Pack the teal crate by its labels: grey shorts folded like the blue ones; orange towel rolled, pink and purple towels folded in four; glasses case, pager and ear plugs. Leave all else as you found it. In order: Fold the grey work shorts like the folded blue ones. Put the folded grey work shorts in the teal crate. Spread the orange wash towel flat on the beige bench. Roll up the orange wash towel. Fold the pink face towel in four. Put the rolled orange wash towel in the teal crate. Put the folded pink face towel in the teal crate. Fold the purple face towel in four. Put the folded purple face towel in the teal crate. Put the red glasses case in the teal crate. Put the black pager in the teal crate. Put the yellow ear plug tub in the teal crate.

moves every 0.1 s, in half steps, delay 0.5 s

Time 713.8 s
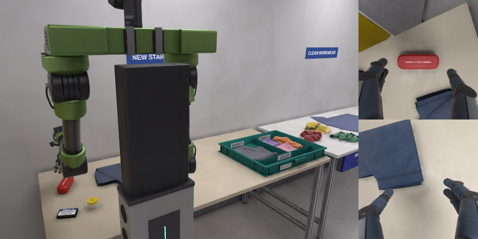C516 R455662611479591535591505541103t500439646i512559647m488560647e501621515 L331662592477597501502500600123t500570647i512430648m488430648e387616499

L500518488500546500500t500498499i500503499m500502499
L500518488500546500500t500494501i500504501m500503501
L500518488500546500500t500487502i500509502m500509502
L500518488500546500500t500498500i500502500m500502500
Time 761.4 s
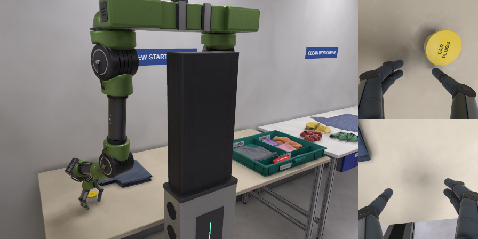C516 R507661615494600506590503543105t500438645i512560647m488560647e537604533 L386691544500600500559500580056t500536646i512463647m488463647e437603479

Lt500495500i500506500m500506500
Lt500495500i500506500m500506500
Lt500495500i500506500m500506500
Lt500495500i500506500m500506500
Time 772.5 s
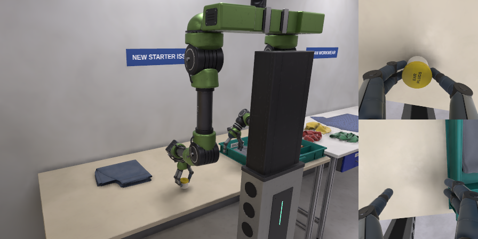C516 R591661651494600506590503543105t500438645i512560647m488560647e621604570 L511687591500600500578500562044t500530645i512469646m488469646e529603504

B491440499
B492443500
B493446500
B493450500
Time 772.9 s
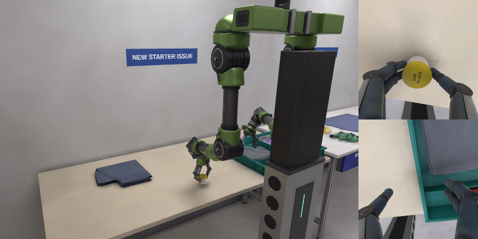C516 R615661662494600506590503543105t500438645i512560647m488560647e641604579 L535687601500600500578500562044t500530645i512469646m488469646e550603513

B493454500
B494458500
B495462500
B496467500
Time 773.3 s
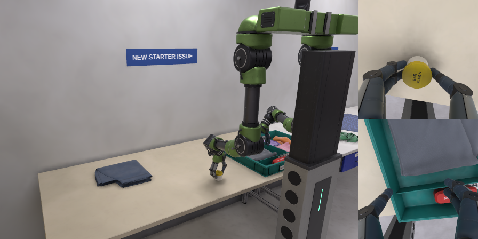C516 R643661674494600506590503543105t500438645i512560647m488560647e671604592 L562686613500600500578500562044t500530645i512469646m488469646e580603526

B496473500
Li500503500m500506499 B497479500
B498484500
B498489500
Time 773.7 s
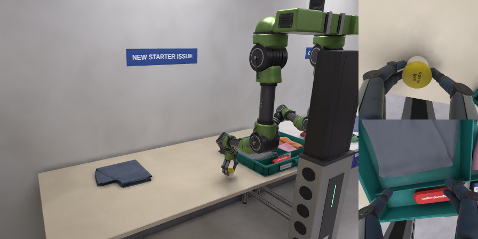C516 R658661680494600506590503543105t500438645i512560647m488560647e685604598 L578686620500600500578500562044t500530645i512469646m488469646e594603532

B499495500
hold
hold
hold
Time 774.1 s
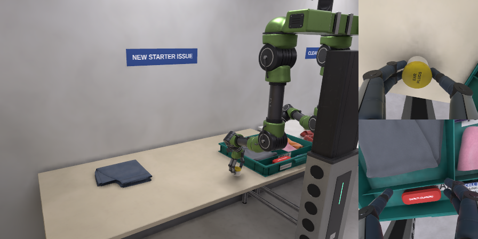C516 R669661685493600506590503543105t500438645i512560647m488560647e697604603 L589686624500600500579500562044t500530645i512469646m488469646e605603537

hold
hold
L510480502
L516462505500502500500
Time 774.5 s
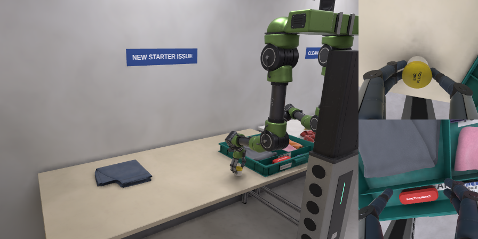C516 R671661686494600506590503543105t500438645i512560647m488560647e700604604 L590686625500600500578500562044t500530645i512469646m488469646e608603539

L522448507
L524442507500502500500
L526440507500502500500
L528442507
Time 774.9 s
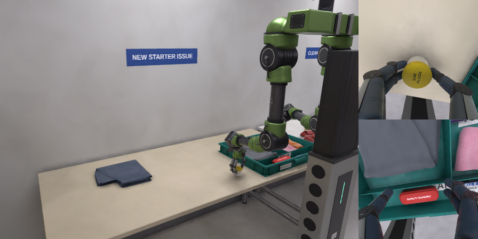C516 R670661686494600506590503543105t500438645i512560647m488560647e700604604 L590686625500600500578500562044t500530645i512469646m488469646e608603539

L538454513502504500500
L551468522
L561478526500504500500
L565480528500504498500
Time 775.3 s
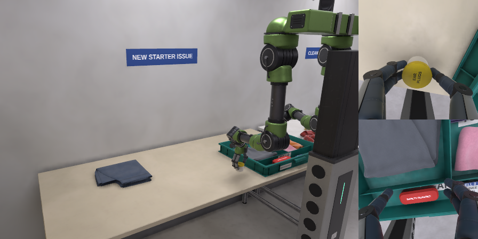C516 R670661686494600506590503543105t500438645i512560647m488560647e700604604 L593678626500600500579500561044t500530645i512469646m488469646e608603537

L565482530500506498500
L565482528
L567484528500506500500
L567484528
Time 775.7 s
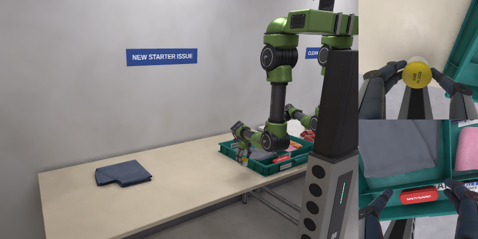C516 R670661686494600506590503543105t500438645i512560647m488560647e700604604 L600672629499600500580500560044t500530645i512469646m488469646e608603536

L569490530500504500500
L569496530500504498500
L571502530502504498500
L571504530502504498500
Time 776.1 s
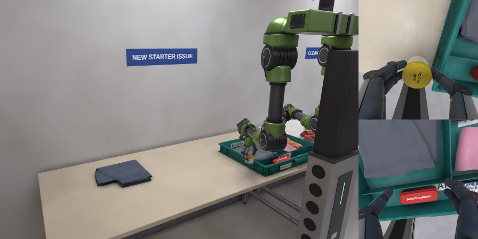C516 R670661686494600506590503543105t500438645i512560647m488560647e700604604 L610669634500600500582500558044t500530645i512469646m488469646e606603538

L571504530502506500500
L569504530
L569504532500506498500
L567504530500504498500
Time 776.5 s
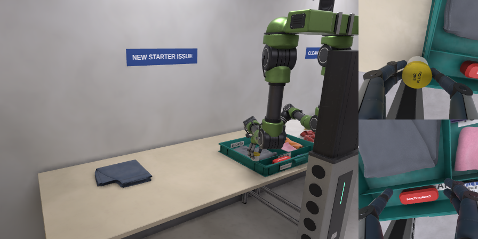C516 R670661686494600506590503543105t500438645i512560647m488560647e700604604 L621668639499600499583501555044t500530645i512469646m488469646e606604543

L549502522
hold
hold
L502498498
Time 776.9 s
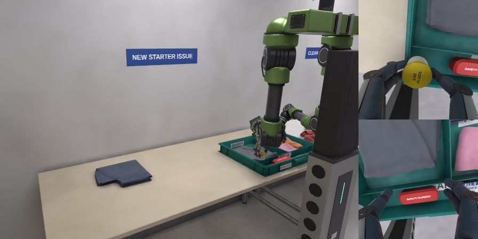C516 R670661686494600506590503543105t500438645i512560647m488560647e700604604 L634669645499600500585501553044t500530645i512469646m488469646e607603551

hold
hold
L508510496
L518524495500502500500
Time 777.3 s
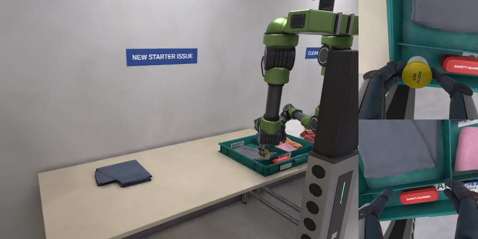C516 R671661686494600506590503543105t500438645i512560647m488560647e700604604 L640669648500600500585500552044t500530645i512469646m488469646e608603555

L526534493
L526538493
L520540495
L510544494
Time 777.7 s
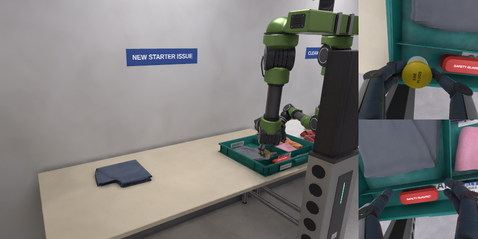C516 R670661686494600506590503543105t500438645i512560647m488560647e700604604 L641669648500600500585500552044t500530645i512469646m488469646e608603555

L504546496
L500548496
L500548498
L500546498
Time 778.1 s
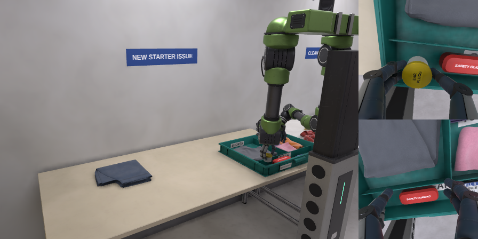C516 R671661686494600506590503543105t500438645i512560647m488560647e700604604 L644675647500600500586500551044t500530645i512469646m488469646e608603556

L500538498
L500528496
L498520498
L498516498
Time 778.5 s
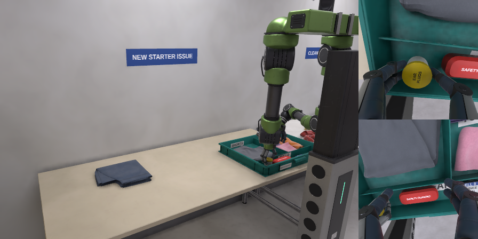C516 R670661686494600506590503543105t500438645i512560647m488560647e700604604 L645682647500600500586500551044t500530645i512469646m488469646e609603558

L500512498
L500506498
hold
hold
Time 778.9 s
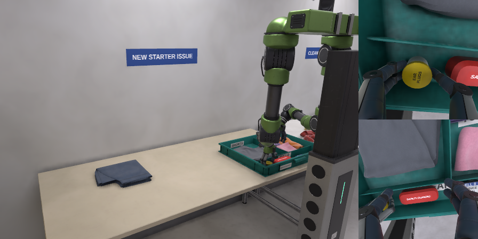C516 R671661686494600506590503543105t500438645i512560647m488560647e700604604 L645688647500600500586500551044t500530645i512469646m488469646e610602560

Lt500496499m500504499
Lt500499500i500501500m500501500
Lt500501500i500499500m500499500
Lt500502500i500498500m500498500
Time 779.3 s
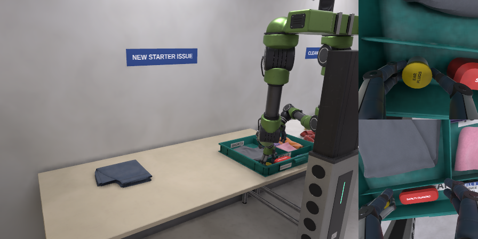C516 R671661686494600506590503543105t500438645i512560647m488560647e700604604 L645690647500600500586500551044t500530645i512469646m488469646e610602561

Lt500503500i500496500m500497500
Lt500504500i500495500m500496500
Lt500506500i500495500m500495500
Lt500506500
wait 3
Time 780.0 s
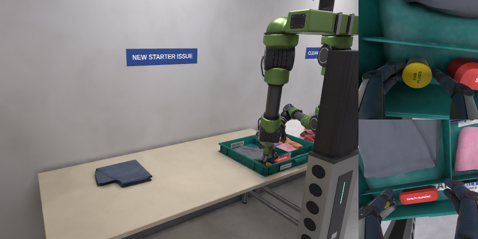C516 R671661686494600506590503543105t500438645i512560647m488560647e700604604 L645690647500600500586500551051t500533645i512466646m488466646e610602561

hold
L500496498i500499500m500499500
L500484498
L500470498t500501500
L500458498i500499500
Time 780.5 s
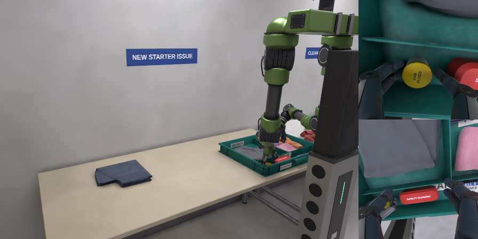C516 R671661686494600506590503543105t500438645i512560647m488560647e700604604 L645690647500600500586500551060t500539645i512463646m488462646e610602561

L500452496t500501500m500499500
L498452496i500499500
L500450498t500501500i500498500m500498500
L500450498
R500496498502500500500t500496500i500504500m500504500 L496450498502500502500t500504500i500496500m500496500
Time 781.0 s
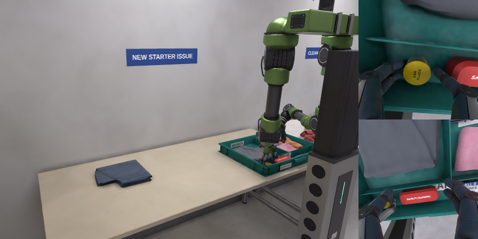C516 R671661686494600506590503543105t500438645i512560647m488560647e700604604 L645687647500600500586500551061t500540645i512462646m488462646e609602559

R500488498508500504500 L482444505510500506500t500509500i500491500m500491500
R500478496514500508500t500496500i500504499m500504499 L466436513518500511500t500504500i500496500m500497500
R502470494520500513500t500496500i500504499m500504499 L451430520524498515500t500510500i500491500m500491500
R502466492524500515500t500496500i500504500m500504500 L445426522527498517500t500504500i500497500m500497500
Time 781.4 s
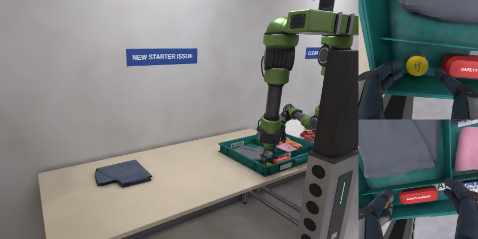C516 R670661686494600506590503543105t500438645i512560647m488560647e700604604 L645680647500600500586500551062t500540645i512461646m488461646e609603557

R502464494524500515500t500495500i500506500m500506500 L443426524529498519500t500511500i500489500m500489500
R500466494524500515500t500497500i500503500m500503500 L443426524529498519500t500503500i500496500m500496500
R500466496524500515500t500495500i500505500m500505500 L443426524529498519500t500510500i500490500m500489500
R500468496524500515500 L445430522527496517500t500515500i500484500m500484500
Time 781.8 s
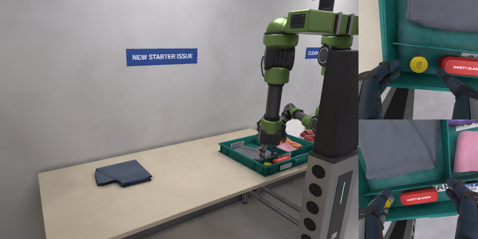C516 R671659686490599512590504543115t500433645i512565646m488565646e700604601 L641669649496600508586500551076t500547645i512454647m488454647e608603553

R500476496 L459450517520498513500t500519500i500481500m500481500
R502484496510500506500 L478472507
hold
L498496500502500502500
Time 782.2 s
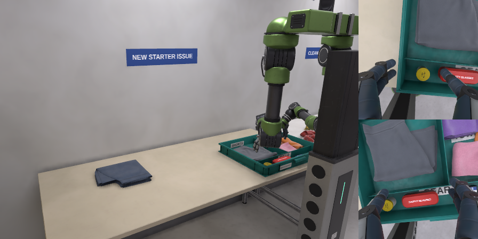C516 R671653686482595525590506544126t500428645i512571646m488571646e700603593 L631657654486596523585500552094t500556645i512445647m488445647e606604547

R500498500
L500498498
B497500500
B486500500
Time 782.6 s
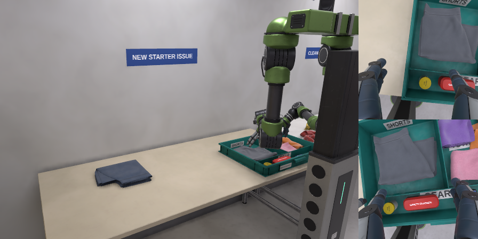C516 R671650685477592532590507544126t500425645i512574646m488574646e700603589 L626651656481593531585500553126t500575645i512426647m488426647e606604545

B472500500
B459500500
B449499500
B443499500
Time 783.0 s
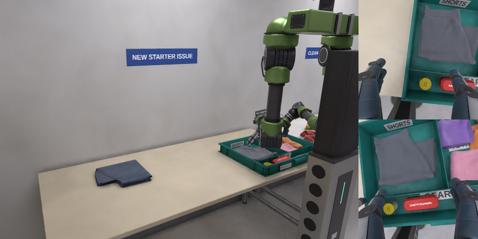C516 R671650686477592532590507544126t500425645i512574646m488574646e700603589 L626651657480593531585500553126t500575645i512426647m488426647e606604545

B441499500
B443500500
B449500500
B459499500
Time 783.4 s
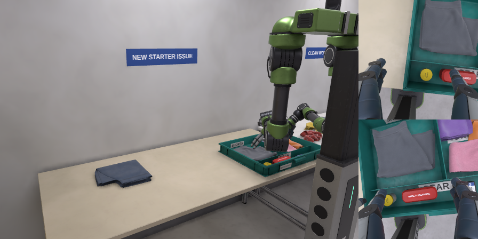C516 R679650671477592532590507544126t500425645i512574646m488574646e709603574 L635651642480593531585500553126t500575645i512426647m488426647e614604530

B471499500
B485500500
hold
R494504506
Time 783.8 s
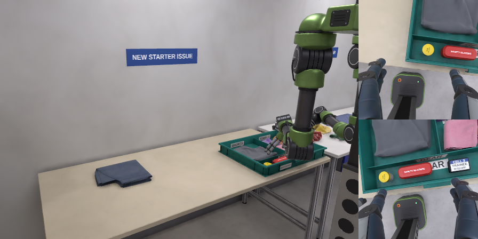C516 R693650649477592532589507544126t500425645i512574646m488574646e722603554 L649651620480593532585500553126t500575645i512426647m488426647e628604509

hold
hold
hold
hold
